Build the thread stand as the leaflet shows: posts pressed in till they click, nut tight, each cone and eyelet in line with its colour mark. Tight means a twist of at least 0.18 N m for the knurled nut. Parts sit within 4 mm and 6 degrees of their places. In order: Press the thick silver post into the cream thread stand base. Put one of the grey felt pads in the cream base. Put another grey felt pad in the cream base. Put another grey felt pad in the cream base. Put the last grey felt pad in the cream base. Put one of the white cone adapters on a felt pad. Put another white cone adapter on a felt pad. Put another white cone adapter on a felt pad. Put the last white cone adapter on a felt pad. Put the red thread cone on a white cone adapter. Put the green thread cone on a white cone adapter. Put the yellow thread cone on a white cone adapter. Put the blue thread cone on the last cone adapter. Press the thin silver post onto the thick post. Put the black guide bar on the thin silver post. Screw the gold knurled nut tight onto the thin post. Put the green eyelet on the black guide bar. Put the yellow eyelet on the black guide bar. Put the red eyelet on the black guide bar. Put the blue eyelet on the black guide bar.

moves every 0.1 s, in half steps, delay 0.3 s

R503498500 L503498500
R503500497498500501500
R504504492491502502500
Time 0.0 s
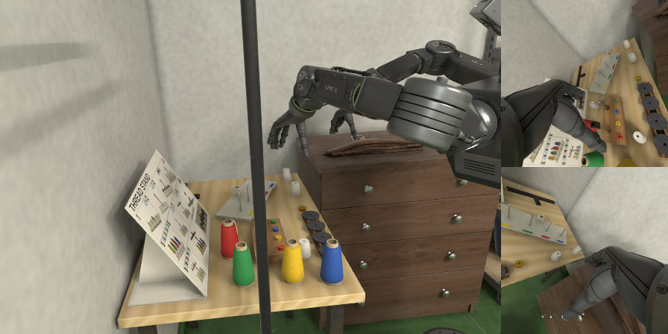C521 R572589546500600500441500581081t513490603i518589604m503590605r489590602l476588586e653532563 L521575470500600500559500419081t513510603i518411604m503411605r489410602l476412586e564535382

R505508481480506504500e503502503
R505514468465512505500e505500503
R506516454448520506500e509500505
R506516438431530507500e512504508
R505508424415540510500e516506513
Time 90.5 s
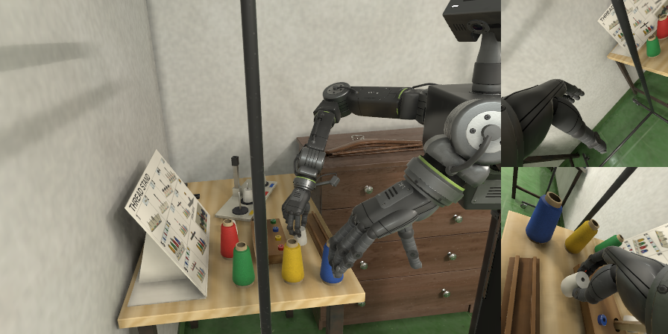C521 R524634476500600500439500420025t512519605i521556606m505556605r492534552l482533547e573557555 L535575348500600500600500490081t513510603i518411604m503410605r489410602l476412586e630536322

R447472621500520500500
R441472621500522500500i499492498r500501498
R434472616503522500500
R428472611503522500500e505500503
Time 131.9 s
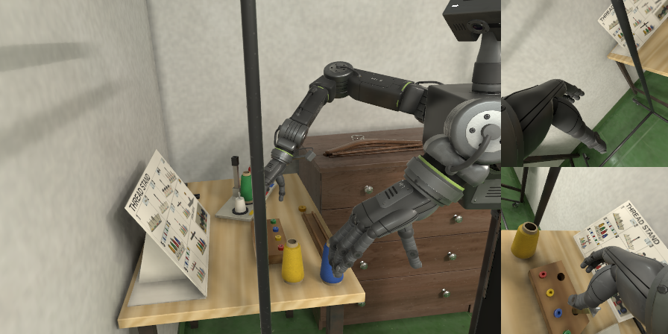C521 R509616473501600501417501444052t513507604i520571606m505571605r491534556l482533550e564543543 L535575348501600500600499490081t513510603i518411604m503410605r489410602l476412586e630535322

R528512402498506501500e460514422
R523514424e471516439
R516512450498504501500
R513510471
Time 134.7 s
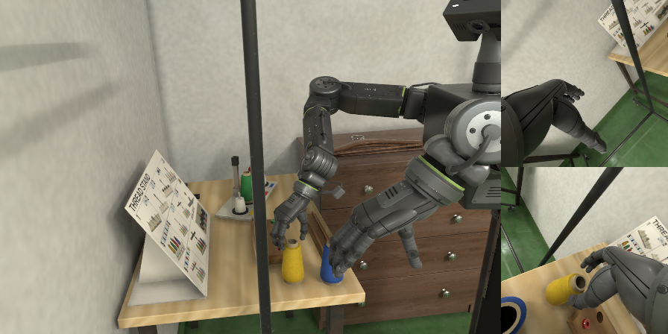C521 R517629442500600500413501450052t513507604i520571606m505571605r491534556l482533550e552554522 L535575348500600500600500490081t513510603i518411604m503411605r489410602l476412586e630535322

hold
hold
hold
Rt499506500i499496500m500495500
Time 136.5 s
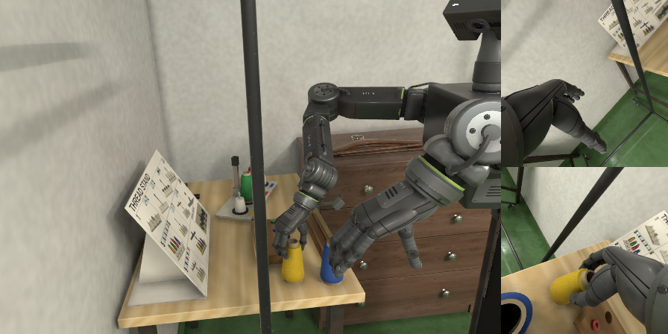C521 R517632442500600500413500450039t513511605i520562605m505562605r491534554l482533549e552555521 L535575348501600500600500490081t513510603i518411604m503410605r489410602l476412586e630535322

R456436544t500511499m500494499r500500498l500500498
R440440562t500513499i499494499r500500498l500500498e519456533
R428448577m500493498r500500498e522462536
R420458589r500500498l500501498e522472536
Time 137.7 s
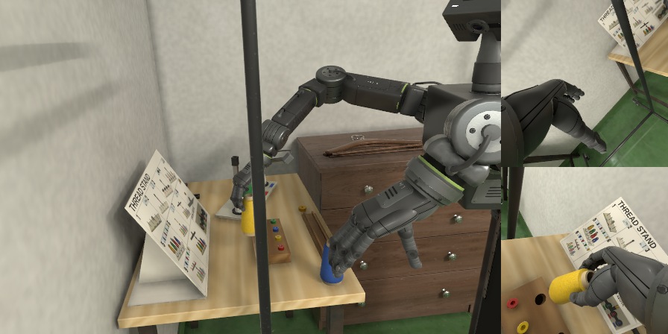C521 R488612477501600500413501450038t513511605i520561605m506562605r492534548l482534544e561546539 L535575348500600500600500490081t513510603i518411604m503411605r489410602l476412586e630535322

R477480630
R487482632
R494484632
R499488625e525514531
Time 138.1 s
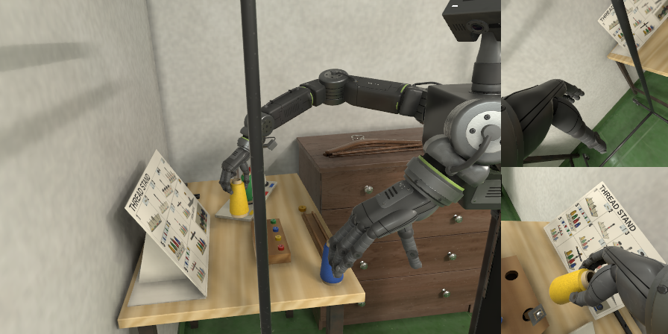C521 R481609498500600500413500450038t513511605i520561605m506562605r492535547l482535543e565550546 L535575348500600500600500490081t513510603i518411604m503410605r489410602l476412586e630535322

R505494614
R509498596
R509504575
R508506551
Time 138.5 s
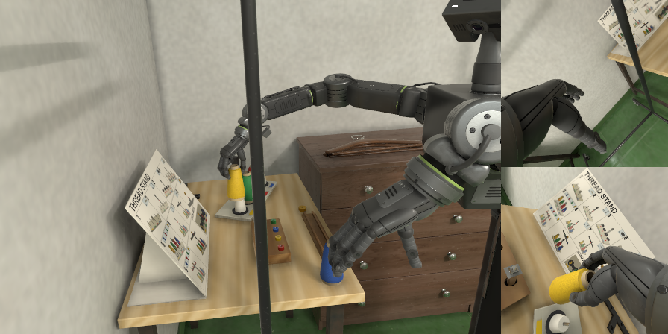C521 R479607520500600500413500450038t513511605i520561605m506562605r492535547l482535543e570553552 L535575348500600500600500490081t513510603i518411604m503410605r489410602l476412586e630535322

R507506531
hold
hold
R501498502
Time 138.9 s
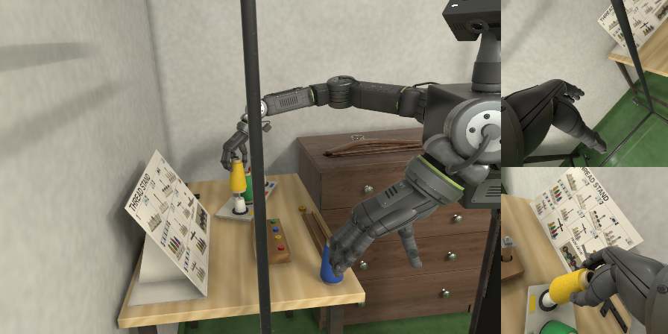C521 R480607532500600500413500450038t513511605i520561605m506562605r492535547l482535543e573555555 L535575348500600500600500490081t513510603i518411604m503410605r489410602l476412586e630535322

hold
hold
R503498500
hold
hold
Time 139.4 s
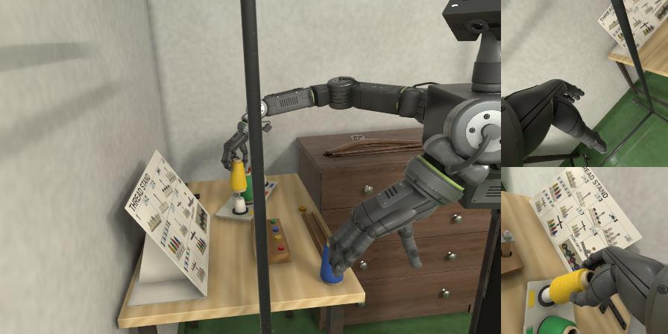C521 R481608533500600500413500450038t513511605i520561605m506562605r492535547l482535543e573555555 L535575348500600500600500490081t513510603i518411604m503410605r489410602l476412586e630535322

hold
hold
R503498497
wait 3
R502498499503500500500
R502500496506500501500
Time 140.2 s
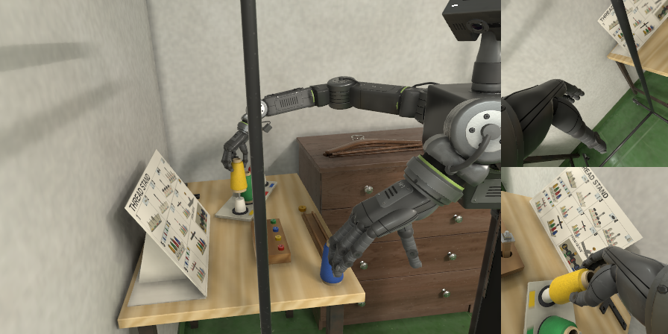C521 R481608533500600500413500450038t513511605i520561605m506562605r492535547l482535543e573555555 L535575348500600500600500490081t513510603i518411604m503410605r489410602l476412586e630535322

R501504494506500501500t499513498r499501499
R502506496
R502512499
R503518500
R503534500
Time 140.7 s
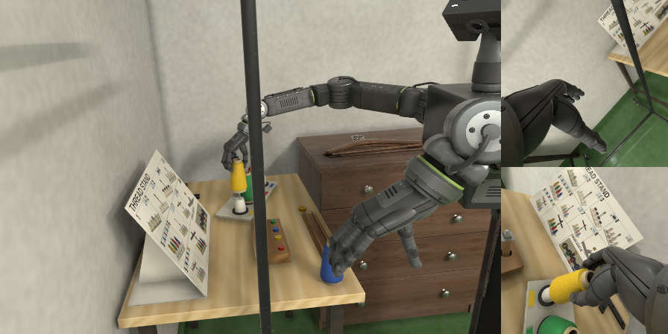C521 R481609532500600503413501450038t512511604i520561605m506562605r491536547l482535543e573555555 L535575348500600500600500490081t513510603i518411604m503410605r489410602l476412586e630535322

R503552500
R503568500e488528492
R503574500
R503564500t501513498
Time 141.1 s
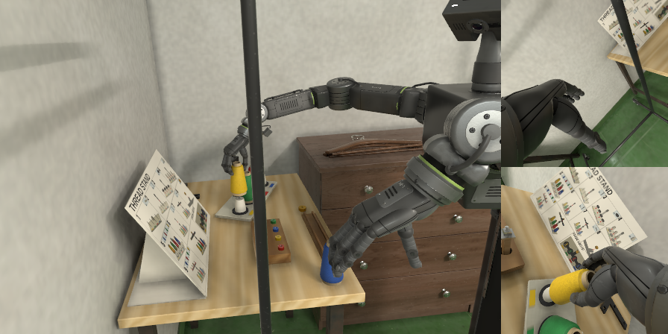C521 R481614532500600503413502450038t512511604i520561605m506562605r491536547l482535543e572557554 L535575348500600500600500490081t513510603i518411604m503410605r489410602l476412586e630535322

R503548500
R503528500
hold
hold
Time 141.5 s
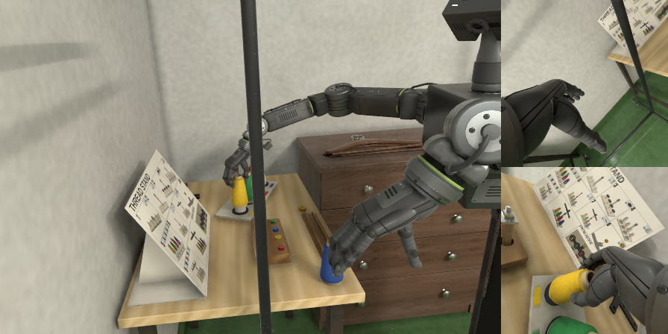C521 R481625532500600503413502450038t512511604i520561605m506562605r491536547l482535543e571562553 L535575348501600500600499490081t513510603i518411604m503411605r489410602l476412586e630535322

hold
Rt501507500i500497500m500496499
Rt500499500i500499500m500499500
Ri500501500m500501500
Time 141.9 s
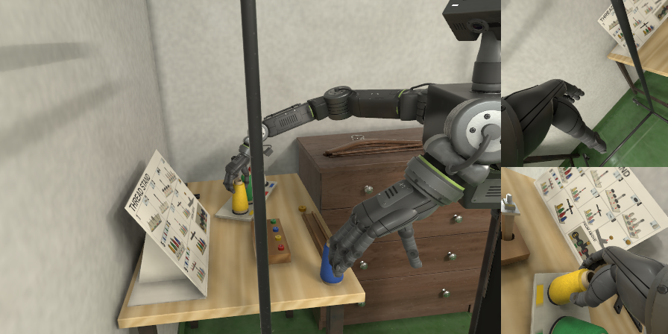C521 R481627532500600503413502450038t512511604i520561605m506562605r491536547l482535543e571563553 L536575348500600500600500490081t513510603i518411604m503410605r489410602l476412586e630535322

Rt500499500i500502500m500502500
Rt500499500i500503500m500503500
Rt500498500i500503500m500503500
R503492500t500495500i500508500m500508500r500499503l500500502
R503482497t500497500l500499503
R510468490t500499500r500498506l501498505
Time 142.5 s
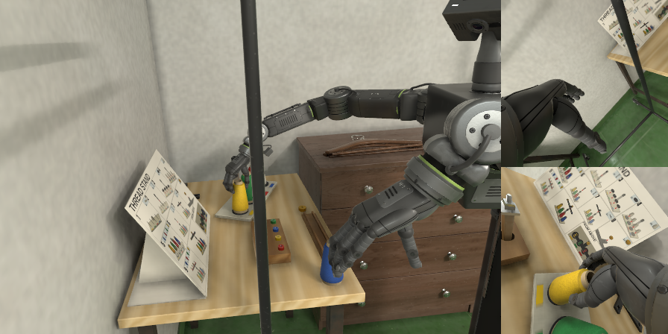C521 R481627532500600503413502450045t512508604i520565606m506565605r491536547l482535543e571563553 L535575348500600500600500490081t513510603i518411604m503410605r489410602l476412586e630535322

R518458478t500502500r500499503l500499503
R531452459l500500503
R543452439r500500502l500500502e518452516
R557460418
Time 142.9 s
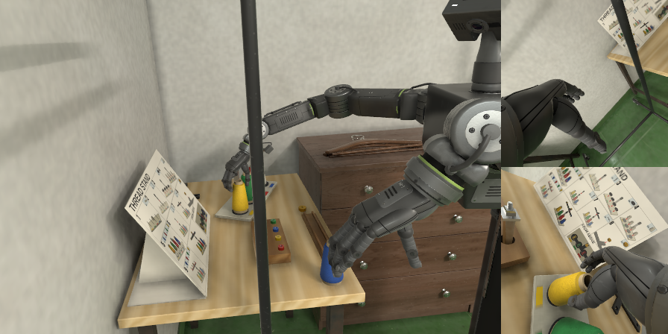C521 R482623531500600503413501450053t512506604i520571606m506571605r491534552l482533547e572561554 L535575348501600500600499490081t513510603i518411604m503410605r489410602l476412586e630535322

R567470402
R575482390r500500502l501500501
R577492386
R580498383496500498500
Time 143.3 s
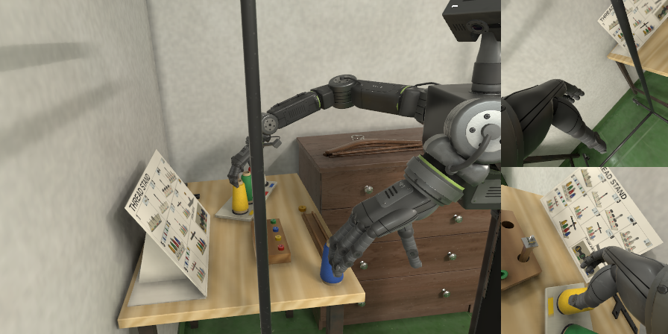C521 R490616518499600504413501450052t512507604i520571606m506571605r491534554l482533549e576553557 L535575348500600500600500490081t513510603i518411604m503410605r489410602l476412586e630535322

R580500383
R580500383e482484481
R579500384
R579500384
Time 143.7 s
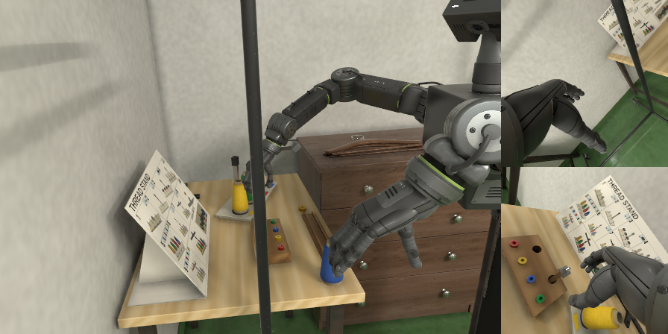C521 R503615498500600503413501450052t512507604i520571606m506571605r491534555l482533550e576548557 L535575348501600500600499490081t513510603i518411604m503411605r489410602l476412586e630535322

R579500384497498500500
R579500384
R580500386
R580500386497500500500e444504432
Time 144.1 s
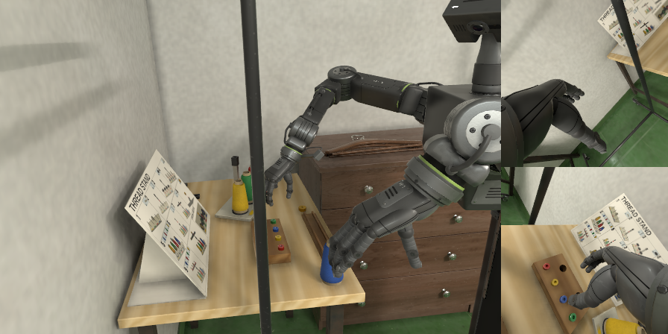C521 R516615478500600502413501450052t512507604i520571606m506571605r491534555l482533550e571547552 L535575348500600500600500490081t513510603i518411604m503410605r489410602l476412586e630536322

R578502387e442506423
R574506391e443510415
R567510402e449516412
R557514418e458518420
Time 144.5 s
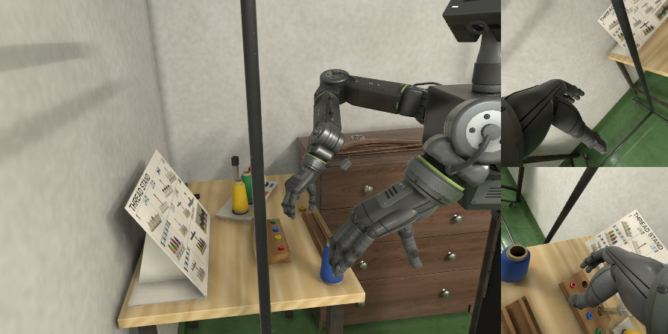C521 R531616456500600501413500450052t512507604i520571606m506571605r491534555l482533550e562548541 L535575348501600500600499490081t513510603i518411604m503410605r489410602l476412586e630535322

R546514436497500500500e470518434
R531514459
R519510476
R510506490
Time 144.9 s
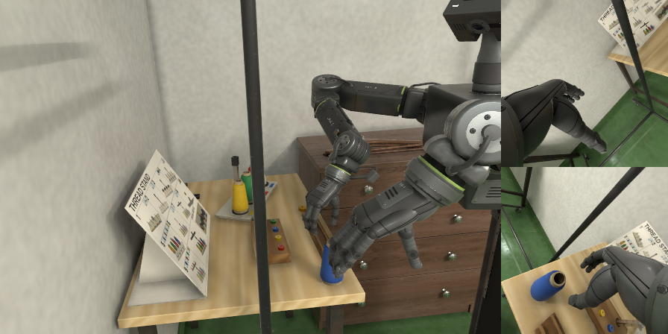C521 R539618443500600501413500450052t512507604i520571606m506571605r491534555l482533550e554551527 L535575348501600500600499490081t513510603i518411604m503410605r489410602l476412586e630535322

hold
R503500500
hold
hold
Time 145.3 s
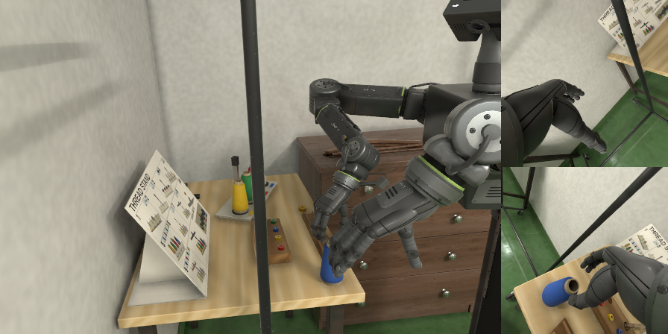C521 R541619439500600500413500450052t512507604i520571606m506571605r491534555l482533550e552553523 L535575348501600500600500490081t513510603i518411604m503410605r489410602l476412586e630535322

hold
hold
hold
hold
R501500504
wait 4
R504512502
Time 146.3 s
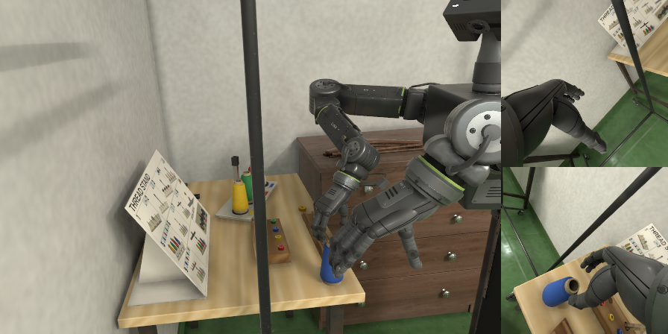C521 R541620440500600500413500450052t512507604i520571606m506571605r491534555l482533550e553553524 L535575348500600500600500490081t513510603i518411604m503411605r489410602l476412586e630535322

R505528503
R505546503
R504554502
R503552503
R503542503
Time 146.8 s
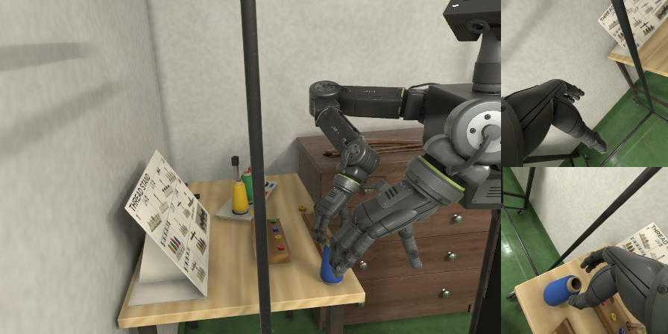C521 R542625440500600500413500450052t512507604i520571606m506571605r491534555l482533550e552556524 L535575348500600500600500490081t513510603i518411604m503410605r489410602l476412586e630535322

R504526502
R503512500
hold
hold
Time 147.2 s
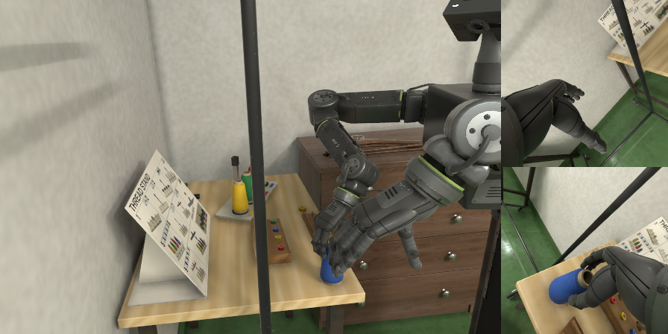C521 R542632440500600500413500450052t512507604i520571606m506571605r491534555l482533550e552562523 L535575348501600500600500490081t513510603i518411604m503410605r489410602l476412586e630535322

hold
Rt500503500i499497500m500497500
Rt500505500i499495500m500495500
hold
Rt500505500i500495500m500495500
Rt500504500i500495500m500495500
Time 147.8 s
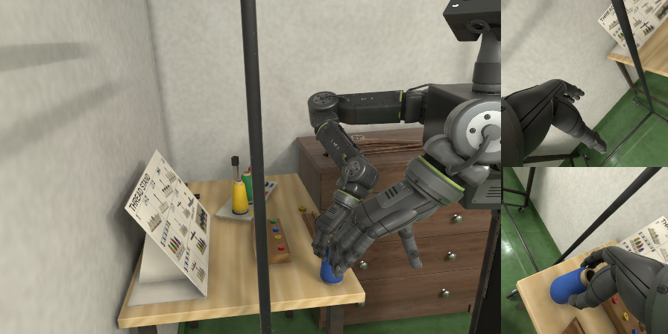C521 R542632440500600500413500450049t512508605i520570606m506570605r491534555l482533550e552563523 L535575348500600500600500490081t513510603i518411604m503410605r489410602l476412586e630535322

Rt500504500i500495500m500495500
Rt500501500i500499500m500499500
Rt501506499i500498499m499498499
Rt501511499i500496499m499496499r500500498l500500498
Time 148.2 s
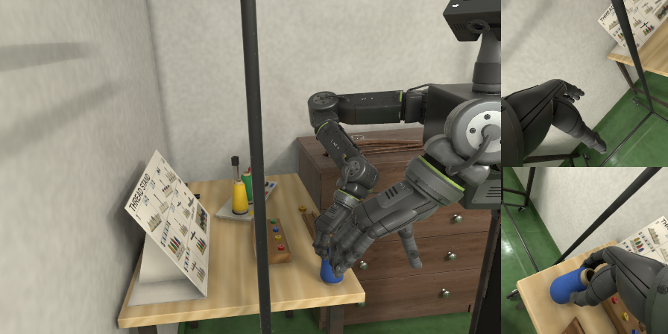C521 R542632440500600500413500450040t512512605i520565606m506565605r491534555l482533550e552563523 L535575348500600500600500490081t513510603i518411604m503410605r489410602l476412586e630535322

Rt501513498i500494499m500495498
R501492504r500500497
R501484507t500512498i499492499m500493498l501500498e501484504
R497472518r500500498e504472517
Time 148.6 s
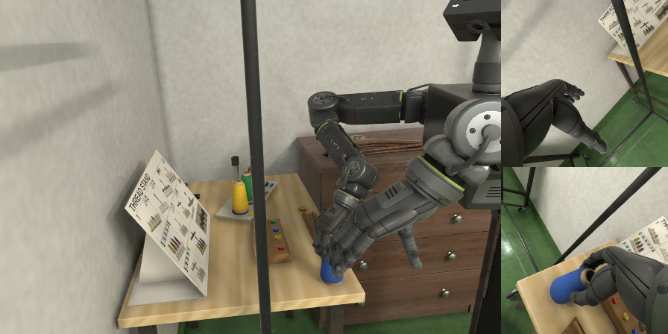C521 R542632440500600500413500450039t513513604i520564605m505564605r491534554l482533549e552563523 L535575348500600500600500490081t513510603i518411604m503410605r489410602l476412586e630535322

R492462532r500500498l501500498e511460530
R486452555500502500500e524456558
R482448576500504500500t501513498i499494499m500494499r500500498l500500498e536452576
R476452597500506500500
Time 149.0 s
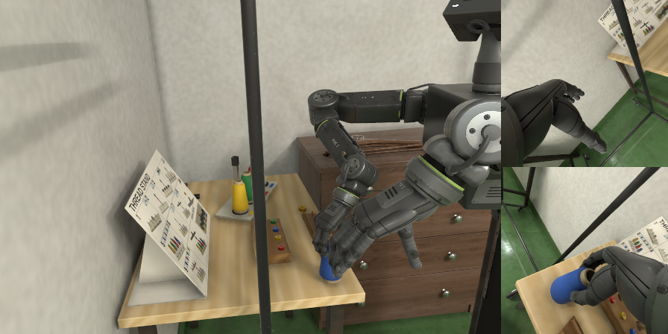C521 R541629441500600500413500450038t512513604i520564605m505564605r491534552l483533547e553559525 L535575348501600500600499490081t513510603i518411604m503411605r489410602l476412586e630535322

R471456614500506500500r500501498l500500498
R471464622500506500500
R470466628500506500500e588470598
R470468628502506499500
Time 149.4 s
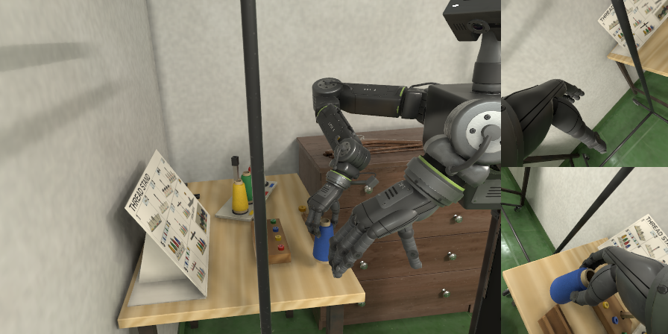C521 R537620457500600500412500452038t512513604i520564605m505564605r492534549l482533544e561551541 L535575348501600500600500490081t513510603i518411604m503410605r489410602l476412586e630535322

R470470628502506499500r500501499l500501499
R470470628500506500500
R471470629501506502500
R474470630501508502500e591500552
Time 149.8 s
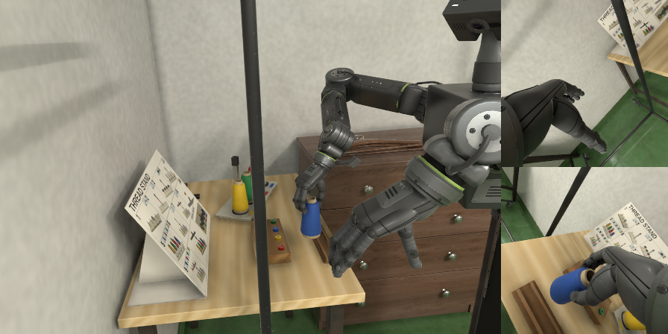C521 R532616476500600500411500455038t512513604i520564605m505564605r492534548l482533544e577547557 L535575348500600500600500490081t513510603i518411604m503411605r489410602l476412586e630535322

R473470628e588498544
R473470628500506500500
R470470628500506500500
R470470628500508500500
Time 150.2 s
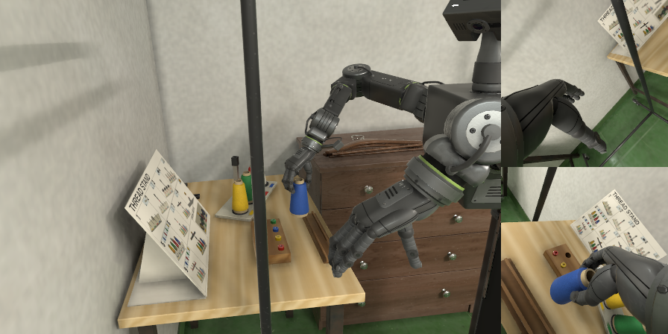C521 R526610501500600500409500459038t512513604i520564605m505564605r492535548l482534543e593547568 L535575348500600500600500490081t513510603i518411604m503410605r489410602l476412586e630535322

R471470629
R471472629503506500500
R470470628503506500500
R469470626503506500500e513498503
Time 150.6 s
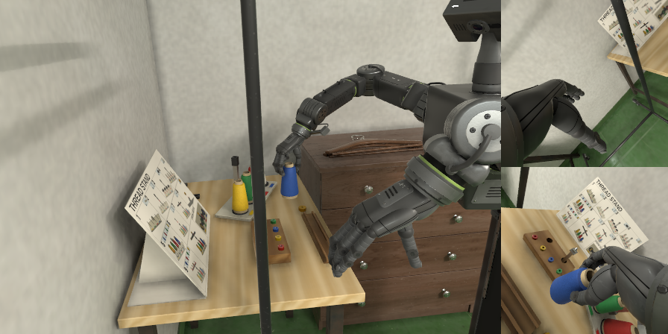C521 R522606520500600499407500462038t512513604i520564605m505564605r492535548l482534543e605550572 L535575348500600500600500490081t513510603i518411604m503410605r489410602l476412586e630535322

R469470626500506500500
R466470626501506502500
R466472626501508502500
R465472624503508500500
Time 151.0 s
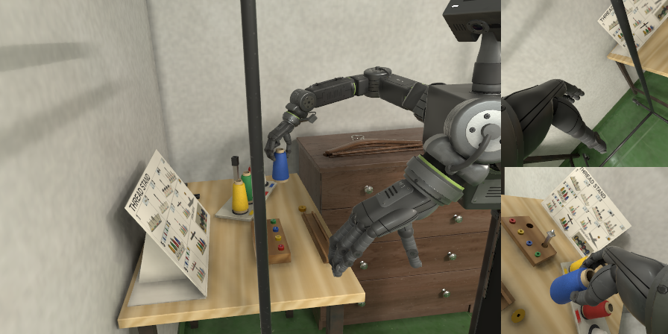C521 R516601542500600500406500465038t512513604i520564605m505564605r492535548l482534543e608550573 L535575348500600500600500490081t513510603i518411604m503411605r489410602l476412586e630535322

R465476624
R464490620503506500500
R463504613501506502500e440498480
R466526597503506500500e434506476
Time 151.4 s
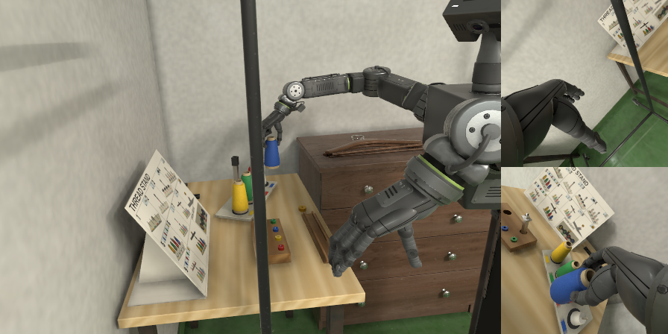C521 R510597564500600499405500469038t512513604i520564605m505564605r492535548l482534543e604550572 L535575348500600500600500490081t513510603i518411604m503410605r489410602l476412586e630535322

R472542580503506500500e437516477
R480552558e451524478
R488554539503504500500
R494544521
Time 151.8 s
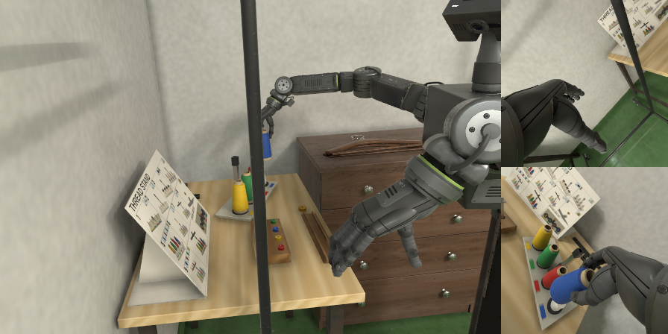C521 R504598583500600499404500472038t512513604i520564605m505564605r492535548l482534543e594551568 L535575348500600500600500490081t513510603i518411604m503410605r489410602l476412586e630535322

R498530507
R501514502
R502504499
R502500499
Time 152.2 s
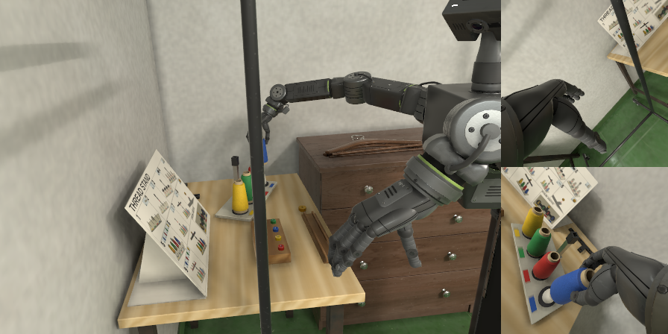C521 R501607590500600500404500474038t512513604i520564605m505564605r492535548l482534543e589555566 L535575348500600500600500490081t513510603i518411604m503411605r489410602l476412586e630535322

hold
hold
hold
hold
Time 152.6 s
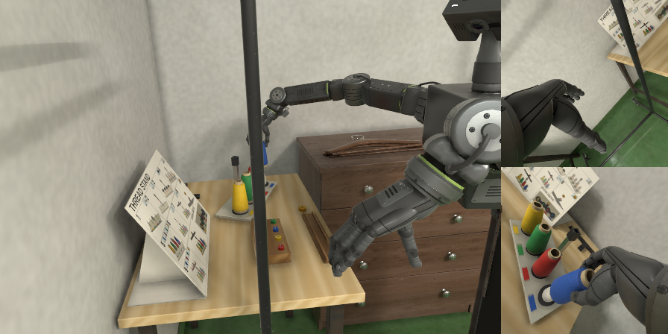C521 R501608590500600500404500474038t512513604i520564605m505564605r492535548l482534543e589555566 L535575348500600500600500490081t513510603i518411604m503410605r489410602l476412586e630535322

hold
hold
R502496496
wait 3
R503498497
R503500495
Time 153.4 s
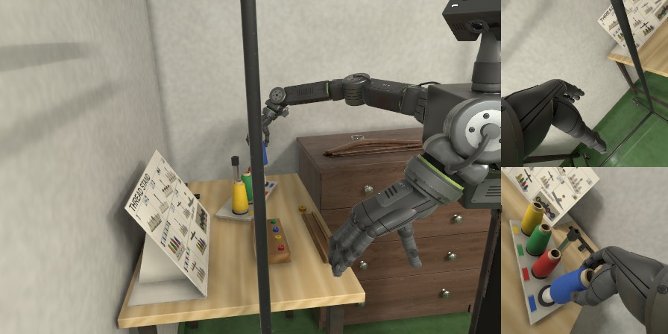C521 R501608590500600500404500474038t512513604i520564605m505564605r492535548l482534543e589555566 L535575348500600500600500490081t513510603i518411604m503410605r489410602l476412586e630535322

R503502495
R503506497
R503510500
R503518500
R502534499
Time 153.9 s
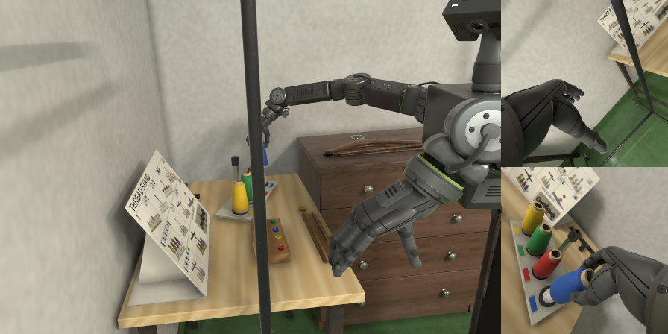C521 R501609589500600500404500474038t512513604i520564605m505564605r492535548l482534543e590555567 L535575348500600500600500490081t513510603i518411604m503411605r489410602l476412586e630535322

R502552499
R502568499t500513498i499493499r500501499l500501500
R503574500
R502564499
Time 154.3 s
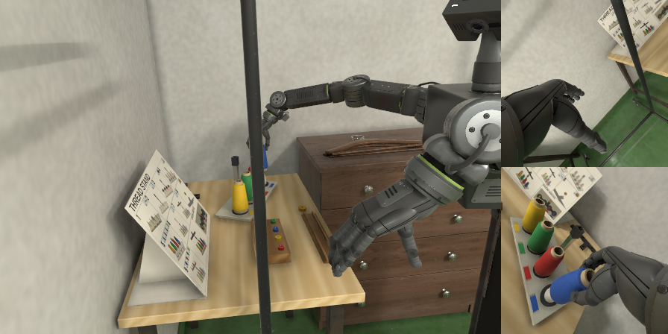C521 R501614589500600500404500474038t512513604i520564605m505564605r492535548l482534543e589558566 L536575348500600500600500490081t513510603i518411604m503410605r489410602l476412586e630535322

R503548500
R503526497
hold
hold
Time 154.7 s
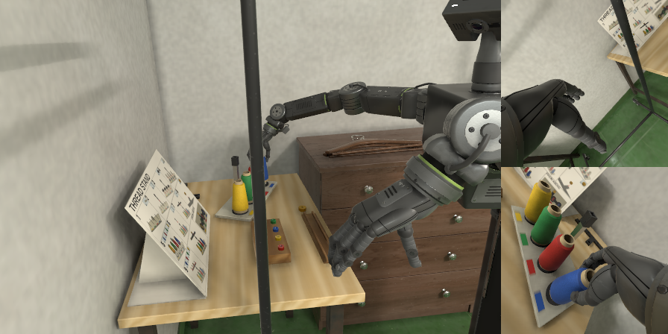C521 R501626589500600500404500474038t512513604i520564605m505564605r492536547l482535543e587563565 L535575348501600500600500490081t513510603i518411604m503410605r489410602l476412586e630535322

hold
Rt500506499i500497499m500497499
Rt500499500i500499500m500499500
Ri500501500m500501500
Rt500499500i500502500m500502500
Rt500499500i500503500m500503500
Rt500498500i500503500m500503500
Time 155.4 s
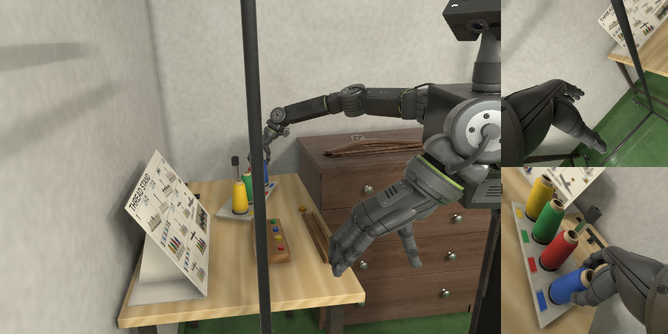C521 R501627589500600500404500474041t512511604i520564605m505565605r492536547l482535543e587564565 L535575348500600500600500490081t513510603i518411604m503410605r489410602l476412586e630535322

R501492502t501495500i500506500m500506500r500499503l500499503
R502482499t501496500
R501466492498502501500r500498506l501498505e508474506
R502452480r500500503
R500440462500504500500r500500503l500500502
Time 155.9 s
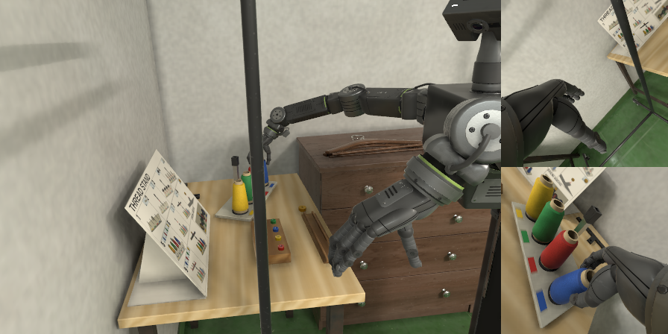C521 R501626589500600500403500474051t512507604i520571605m505571605r492535550l481534545e587564565 L535575348501600500600500490081t513510603i518411604m503411605r489410602l476412586e630535322

R500436440500504500500r500500502l500500501
R499442416500506500500l500500501
R498454393499506498500
R497472379499506498500r500500501l500500501
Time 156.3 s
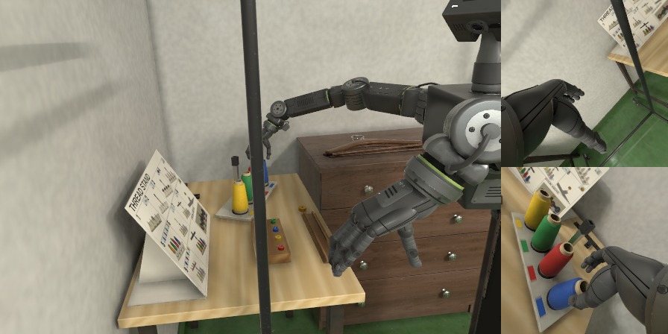C521 R501618584500600500403500476052t512507604i520571605m505572605r492535553l482533548e591557567 L536574348500600500600500490081t513510603i518411604m503411605r489410602l476412586e630535322

R496484369498506501500l500500501
R495494364498506501500e495488497
R496498362498506501500r500499501e482490491
R496498362497508500500
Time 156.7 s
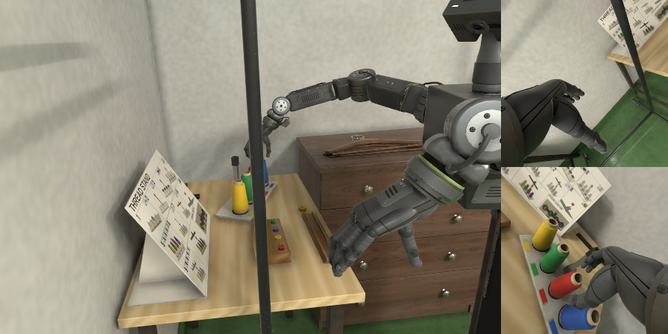C521 R500612564501600501402501480052t512507604i520571605m505572605r492534555l482533549e594551569 L536575348501600500600499490081t513510603i518411604m503411605r489410602l476412586e630535322

R496500362498508501500
R497500363498508501500
R497500363500506500500
R497502363499506498500e440480458
